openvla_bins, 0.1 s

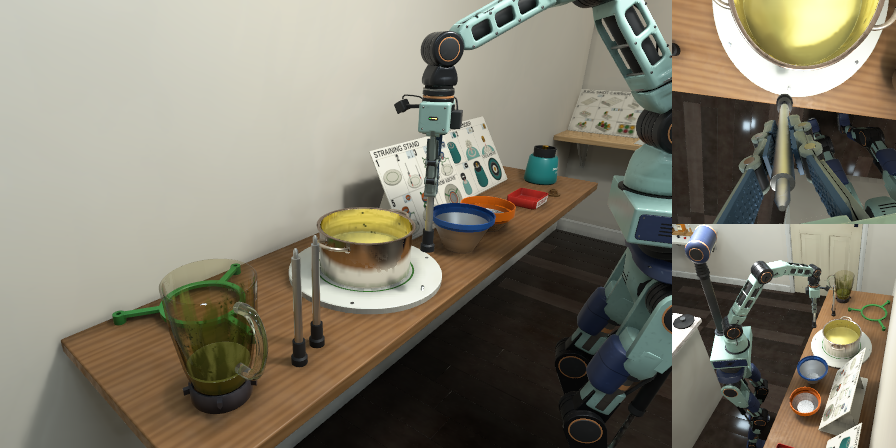R 209 -83 1000, 0 93 36, 33 -34 88, 14. Base. Camera 564, 0 -93 -37

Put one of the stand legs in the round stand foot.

128 132 131 128 128 128 0 128 128 128
